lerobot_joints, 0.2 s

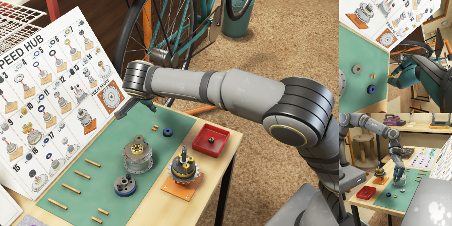R joints -54 31 -42 86 -23 54 46, 547 81 99, -13 -35 -93, 93 -37 1, 2, tips 13 29 104, 13 49 105, 6 37 55. Torso joints 440. Camera 14 538 722, 53 -51 -68, -69 -72 1
{"j1.pos": -54.0, "j2.pos": 31.3, "j3.pos": -42.0, "j4.pos": 86.1, "j5.pos": -23.0, "j6.pos": 53.8, "j7.pos": 45.5, "grip.pos": 2, "thumb_x.pos": 12.8, "thumb_y.pos": 28.9, "thumb_z.pos": 104.3, "index_x.pos": 13.2, "index_y.pos": 49.3, "index_z.pos": 105.4, "middle_x.pos": 5.7, "middle_y.pos": 36.9, "middle_z.pos": 54.8, "t1.pos": 439.9}

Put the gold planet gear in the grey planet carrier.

{"j1.pos": -66.6, "j2.pos": 22.9, "j3.pos": -46.4, "j4.pos": 93.2, "j5.pos": -27.7, "j6.pos": 61.6, "j7.pos": 52.7, "grip.pos": 0, "thumb_x.pos": 14.0, "thumb_y.pos": 38.4, "thumb_z.pos": 101.2, "index_x.pos": 14.7, "index_y.pos": 40.2, "index_z.pos": 102.0, "middle_x.pos": 5.7, "middle_y.pos": 37.4, "middle_z.pos": 53.6, "t1.pos": 441.0}
